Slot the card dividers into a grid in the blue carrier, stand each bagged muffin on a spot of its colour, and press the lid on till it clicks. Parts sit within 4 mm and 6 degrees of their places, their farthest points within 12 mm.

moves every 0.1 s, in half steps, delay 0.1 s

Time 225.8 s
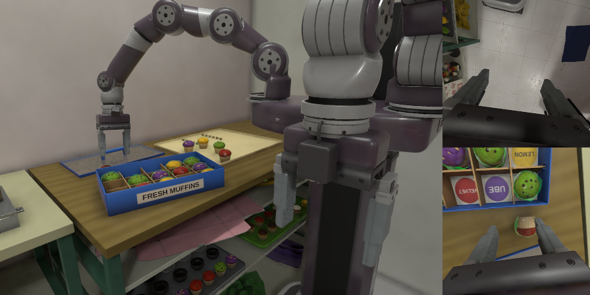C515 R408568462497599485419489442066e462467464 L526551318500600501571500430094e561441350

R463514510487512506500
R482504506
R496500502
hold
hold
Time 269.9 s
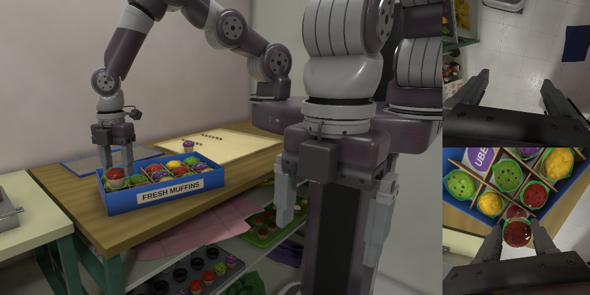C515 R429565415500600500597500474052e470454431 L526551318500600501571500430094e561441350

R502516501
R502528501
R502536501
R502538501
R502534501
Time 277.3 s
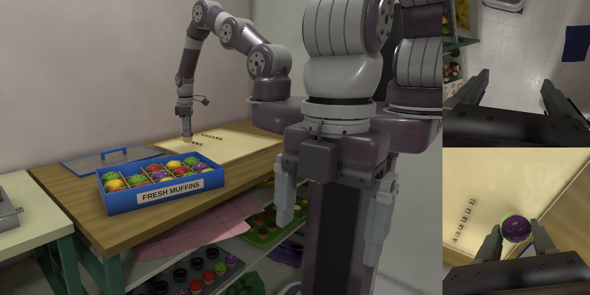C515 R461567536500600500499500400051e488456505 L526551318500600500571500430094e561442350

R468464417500530500500
R460486396500538500500
R457498387500540500500
R455498386497540501500
R455498386497540501500
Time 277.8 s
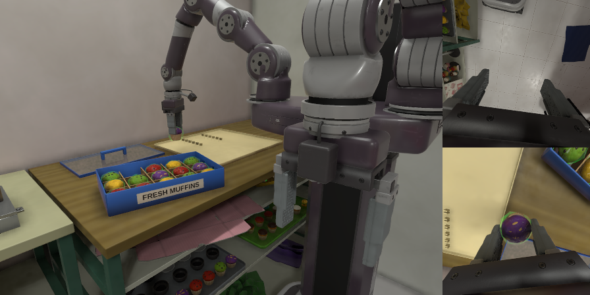C515 R451561511500600501470501405051e484447491 L526551318500600500571500430094e560442350

R455498386499540502500
R455498386499540502500
R454500383497540501500
R454500383497540501500
R457500387499540502500
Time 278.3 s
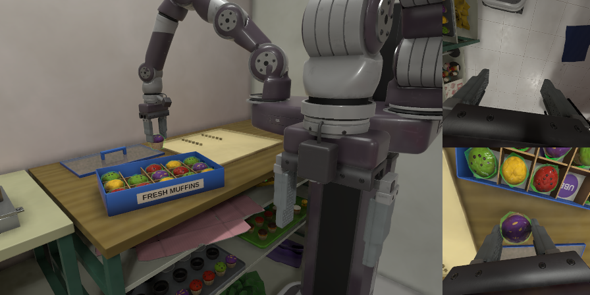C515 R438561481500600501438501422051e475446473 L526551318500600500571500430094e561441350

R460500396500538500500
R466502406497532501500
R469506420497528501500
R477510434499524502500
R483512452499516502500
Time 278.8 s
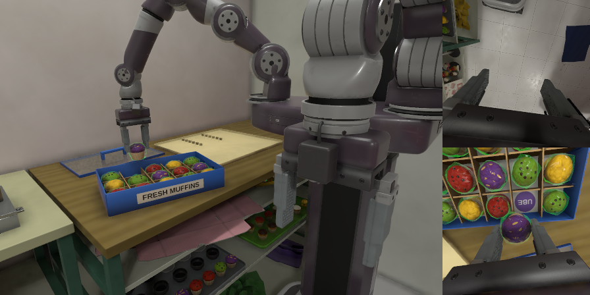C515 R428562457500600501417501444051e470449457 L526551318500600500571500430094e561441350

R489514468499510502500
R496508484499506502500
hold
hold
hold
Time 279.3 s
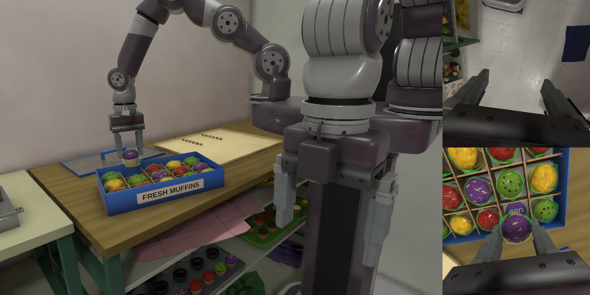C515 R426565451500600500413500450051e468452452 L526551318500600501571500430094e561441350

R503516499
R503538499
R503550499500502500500
R502550501
R502538501
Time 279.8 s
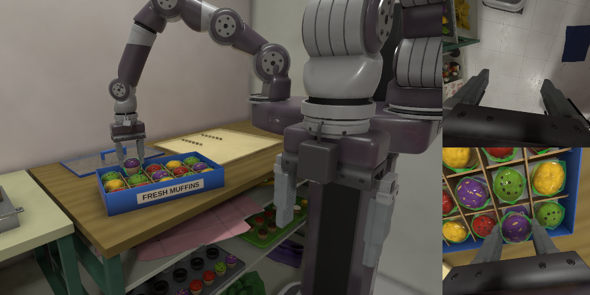C515 R426573451500600500413500451051e465457452 L526551318500600501571500430094e561441350

R504528500
hold
R503502499
hold
hold
R503498499
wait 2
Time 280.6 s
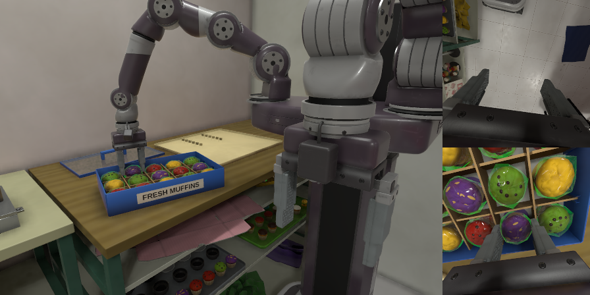C515 R426579451500600500413500451051e462462452 L526551318500600501571500430094e561441350

hold
hold
hold
hold
hold
R503498499500500500504
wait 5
R502498501500500500497
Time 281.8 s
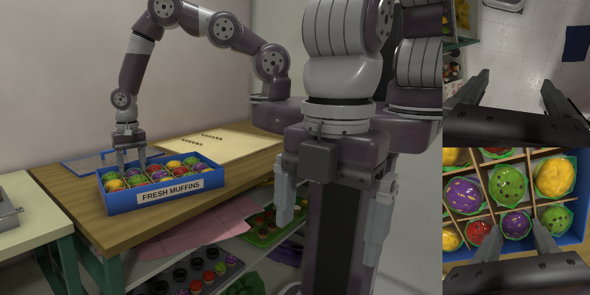C515 R426579451500600500413500451055e462462452 L526551318500600501571500430094e561441350

hold
R502498501500500500497
hold
R503498499500500500497
hold
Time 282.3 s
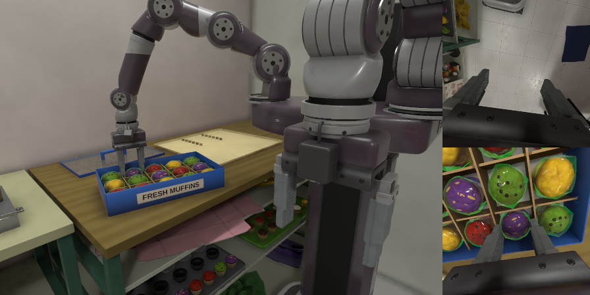C515 R426579451500600500413500451049e462462452 L526551318500600501571500430094e561441350

R503498499500500500497
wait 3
R501498503
R497498505
hold
hold
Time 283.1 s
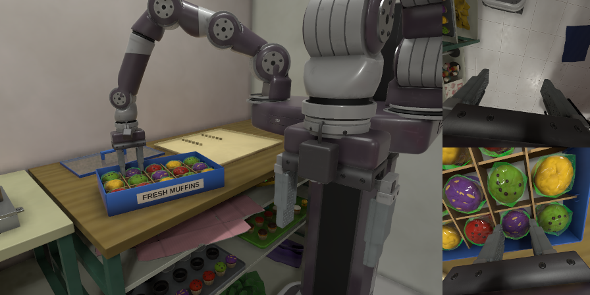C515 R425578451500600500413500451045e462462452 L526551318500600501571500430094e561441350

hold
R502498501
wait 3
R503498499500500500511
hold
hold
R502498501
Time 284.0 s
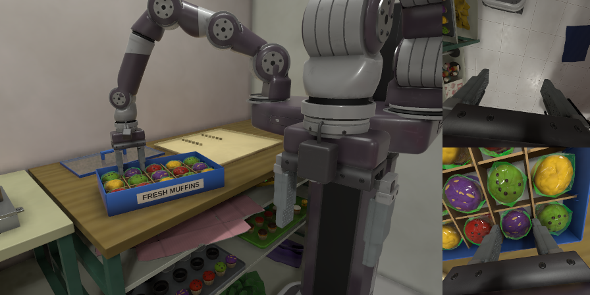C515 R425578451501600500413501451056e462462452 L526551318500600501571500430094e561441350

hold
hold
R502478501
R501456503500498500500
R495438511500490500500
R490436524501480498500
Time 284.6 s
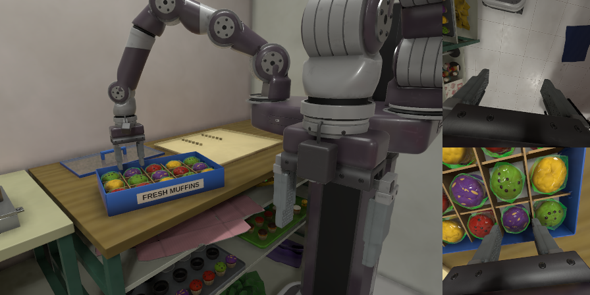C515 R425573452501600500414501450056e463459453 L526551318500600501571500430094e561441350

R474456550506460494500
R461482572508442491500
R454500587511432490500
R452504590511428493500
R451504592512426496500
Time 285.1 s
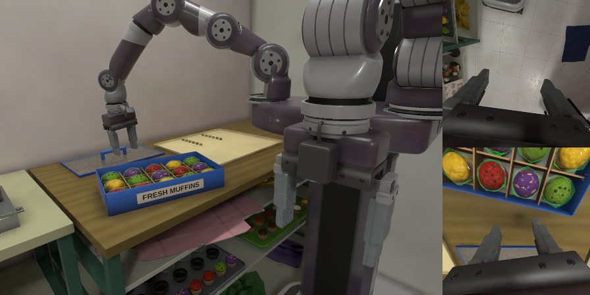C515 R416566468505600507445509417056e463459459 L526551318500600501571500430094e561441350

R451502592514426497500
R451504592515426498500
R448504593514428499500
R446504592515428502500
R446504589516428505500
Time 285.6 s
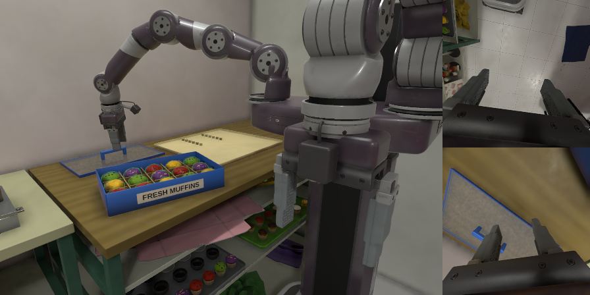C515 R402567493499598520508520402056e459471468 L526551318500600501571500430094e561441350

R448502585515430507500
R450502577512436507500
R459504564509446508500
R465506554507454507500
R475508541506466506500
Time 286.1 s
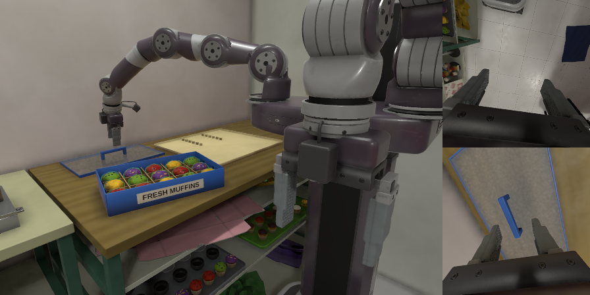C515 R390568513482595525557531424056e459481478 L526551318500600501571500430094e561441350

R481508528505476508500
R492504514
R500502504501496503500
hold
hold
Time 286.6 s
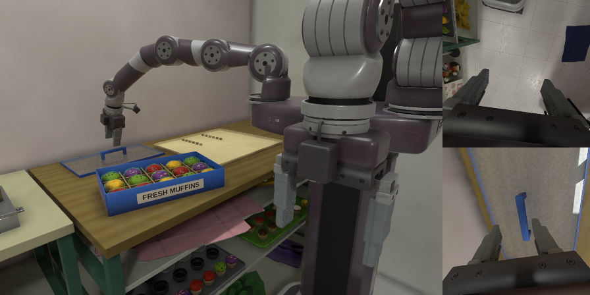C515 R386570518476594524567534434056e459486482 L526551318500600501571500430094e561441350

R502512497500500500474
R503528495
R502544497
R500550500
R498544503
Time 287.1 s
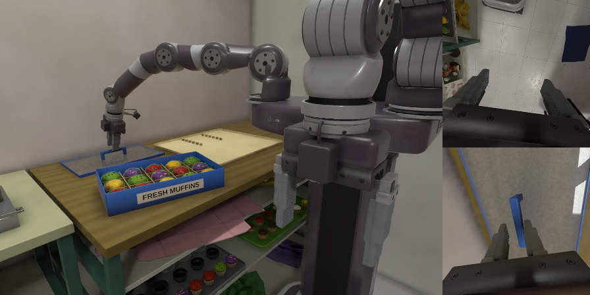C515 R386577517476594524567534434030e458491482 L526551318500600501571500430094e561441350

R497532505
R498516503
R501504503
hold
hold
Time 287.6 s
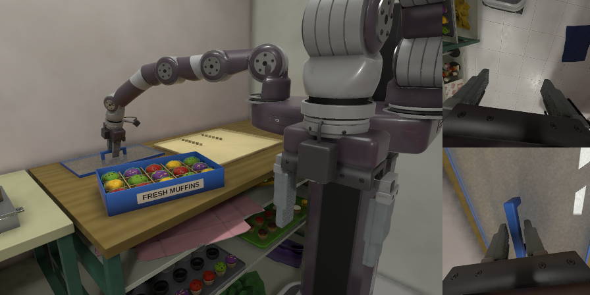C515 R385584518476594524567534434030e458502482 L526551318500600501571500430094e561441350

hold
hold
R503496499500500500470
hold
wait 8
R504474498
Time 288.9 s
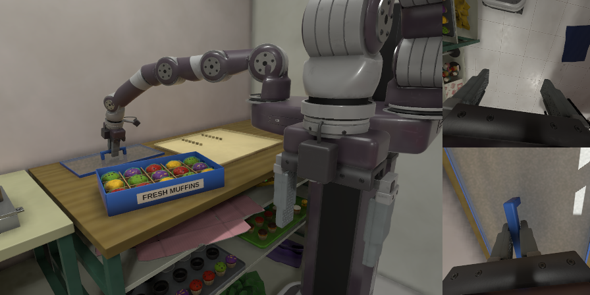C515 R385584518476594524567534434018e458502482 L526551318500600501571500430094e561441350

R503452499
R503426499
R504410500
R503390499
R510384492
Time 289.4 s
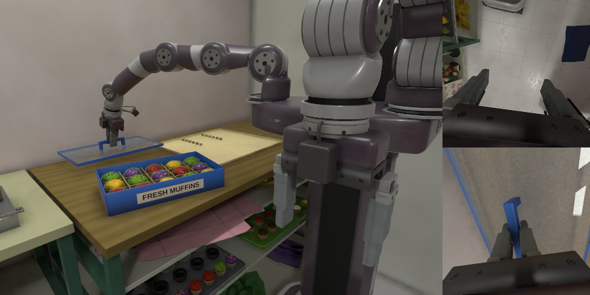C515 R385571518475594524567534434018e459489482 L526551318500600501571500430094e561441350

R539410458498504496500
R571448422493510493500
R591480401490512489500
R597492395488512488500
R598500393487510487500
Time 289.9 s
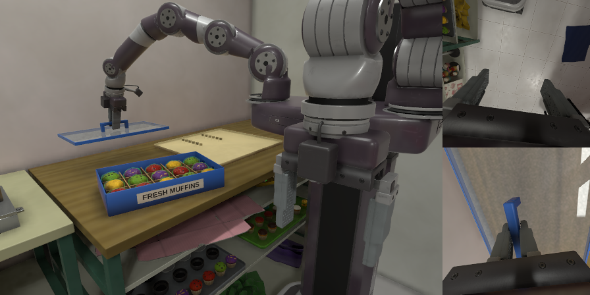C515 R396553505480595522564530430018e465462475 L526551318500600501571500430094e561441350

R598500393487510487500
R597500395488512488500
R595500394487512490500
R595500394487512490500
R597500395487510490500
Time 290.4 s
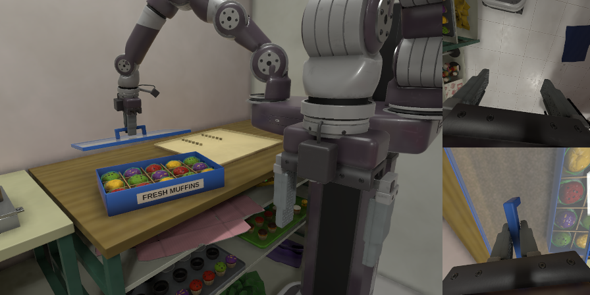C515 R421554477490599513559517421018e473446463 L526551318500600501571500430094e561441350

R592500399487510490500
R585500407487510490500e520472460 Le502500501
R571500422488508493500
R559500438491506495500
R545500453493506496500
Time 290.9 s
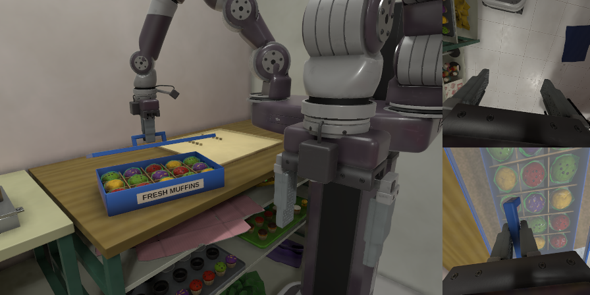C515 R442554452497600504552505415018e480438452 L526551318500600500571500430094e561441350

R531498465495504497500
R519498481
hold
hold
hold
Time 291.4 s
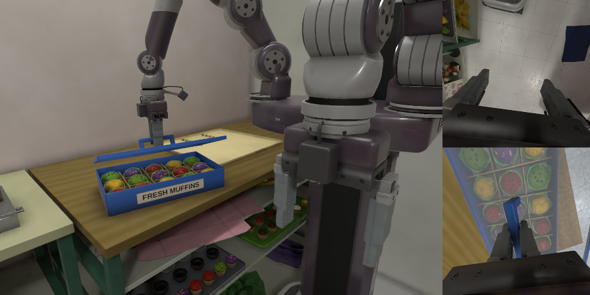C515 R449554444499600501550501413018e483437448 L526551318500600501571500430094e561442350

hold
hold
R502498501
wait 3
R504512498
R507526497
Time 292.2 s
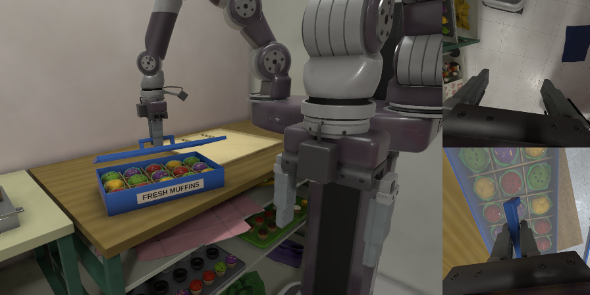C515 R449555444499600500550501413018e482437448 L526551318500600501571500430094e561442350

R507534497
R504536498
R504534498
R505528499
R505522499
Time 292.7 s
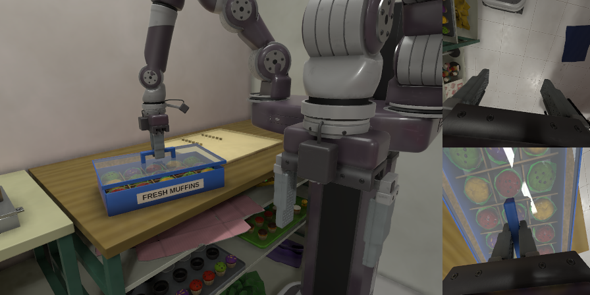C515 R450565444500600501550501413016e477443447 L526551318500600501571500430094e561442350

R505516499
hold
R502496501
R500480504
R498466508
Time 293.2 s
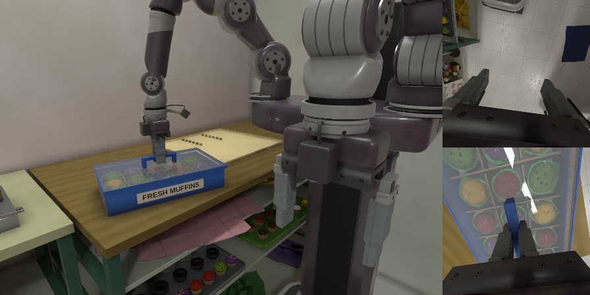C515 R450567444500600500550501413015e474446446 L526551318500600501571500430094e561441350

R499472506
hold
hold
R502498501
R502498501
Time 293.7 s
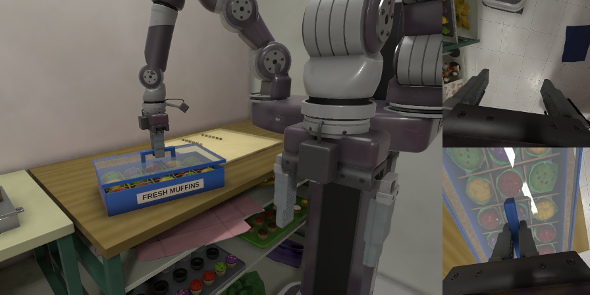C515 R449564444500600500550501413015e477443447 L526551318500600501571500430094e561442350

R502508497501500498500
R501516491504500498500
R501518491
R502512497
R505506503
